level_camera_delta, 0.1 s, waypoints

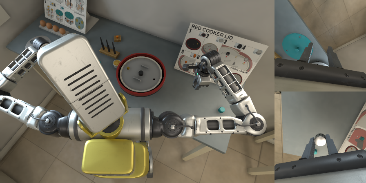R 286 774 437, 0 100 0, -3 0 100, 31. L -443 781 535, 0 100 0, -96 0 -29, 41. Base. Camera 957, -2 89 46, 100 3 0

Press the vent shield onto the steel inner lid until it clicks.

R500500500500500500470 L501500501 B505500533
